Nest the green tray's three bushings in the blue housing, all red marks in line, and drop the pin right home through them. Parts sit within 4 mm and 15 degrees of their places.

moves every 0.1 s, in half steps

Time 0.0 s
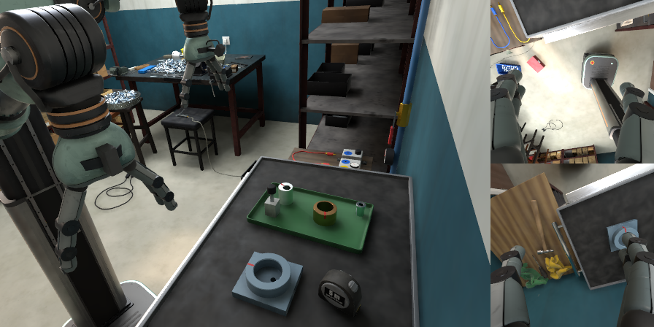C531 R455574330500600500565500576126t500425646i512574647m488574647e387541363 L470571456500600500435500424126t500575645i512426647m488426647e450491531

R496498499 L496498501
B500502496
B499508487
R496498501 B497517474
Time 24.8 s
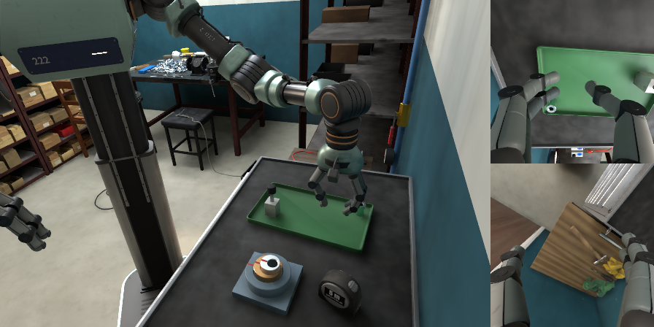C531 R409574324500600500597500524126t500425646i512574647m488574647e373541391 L546616388500600500410500544034t500526646i512475647m488475647e503563456

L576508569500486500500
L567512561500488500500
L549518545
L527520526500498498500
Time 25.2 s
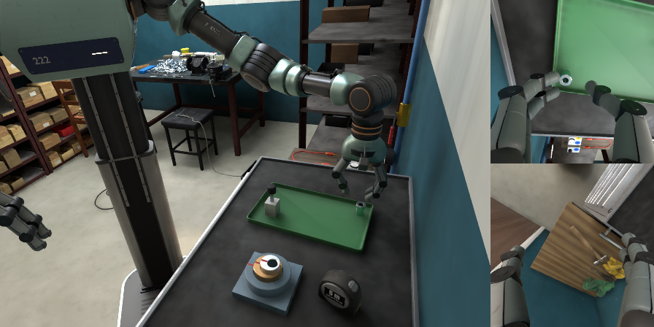C531 R409574324500600500597500524126t500425646i512574647m488574647e373541391 L561619401499600500407499536034t500526646i512475647m488475647e509558462

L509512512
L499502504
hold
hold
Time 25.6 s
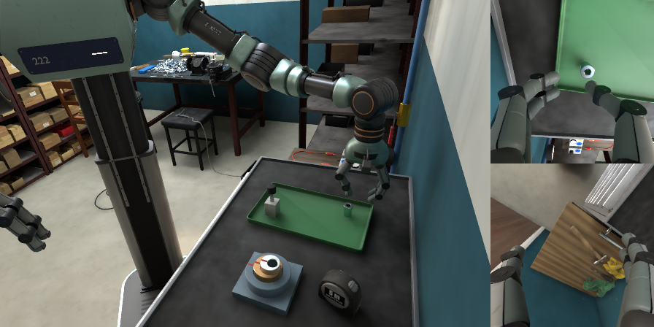C531 R409574324500600500597500524126t500425646i512574647m488574647e373541391 L562621402500600500407500536034t500526646i512475647m488475647e509558462

hold
hold
L480490503500502500500
L457480503500506500500
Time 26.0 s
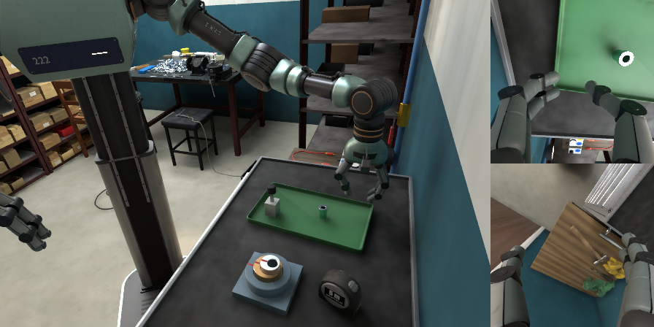C531 R409574324500600500597500524126t500425646i512574647m488574647e373541391 L561621402500600500407500537034t500526646i512475647m488475647e509558464

L435472502500514500500
L420470502500518500500
L422484502500518500500
L438504501500514500500
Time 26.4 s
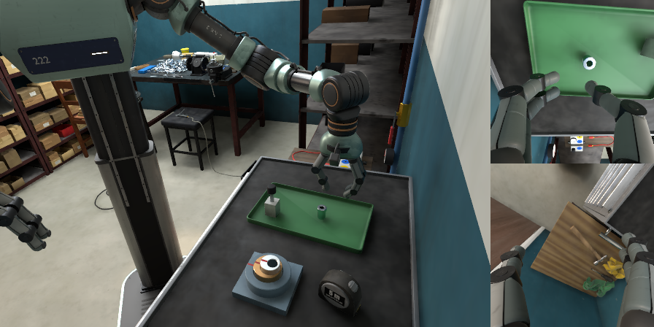C531 R409574324500600500597500524126t500425646i512574647m488574647e373541391 L546616402501600500412501547034t500526646i512475647m488475647e509561473

L463522501500510502500
L484530500500506502500
L492522500
hold
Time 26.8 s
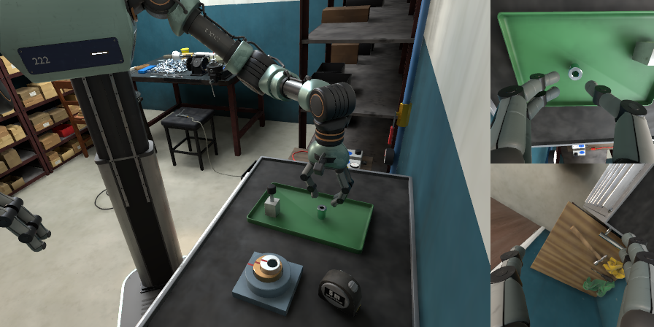C531 R409574324500600500597500524126t500425646i512574647m488574647e373541391 L541622402500600500414500552034t500526646i512475647m488475647e506564474

hold
hold
hold
L490504502
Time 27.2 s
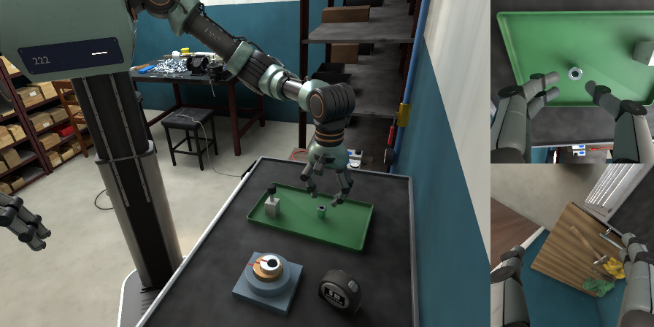C531 R409574324500600500597500524126t500425646i512574647m488574647e373541391 L541622402500600500414500551034t500526646i512475647m488475647e506564474

L484512500
L484520502
L490524502t500496500i500503500m500503500
L497524503t500495499i500504499m500503499
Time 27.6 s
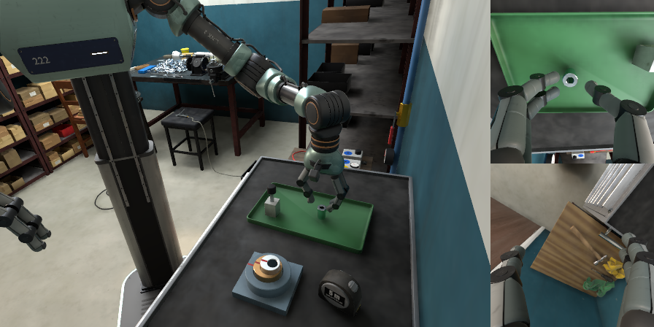C531 R409574324500600500597500524126t500425646i512574647m488574647e373541391 L539626402500600500414500551033t500525646i512476647m488476647e504566474

L498518500t500497500i500503500m500503500
L496508501t500495499i500504499m500504499
Lt500501500i500500501m500501500
Lt500501500i500499500
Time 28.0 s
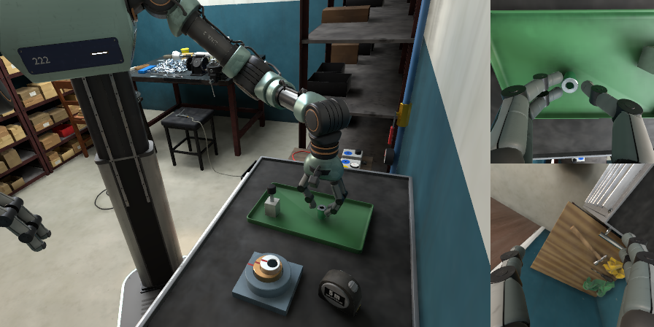C531 R409574324500600500597500524126t500425646i512574647m488574647e373541391 L539629402500600500414500551025t500521645i512479647m488479646e503567473

Lt500497500i500503500m500503500
Li500505500m500504501
Lt500496500
Lt500496500i500505500m500505500
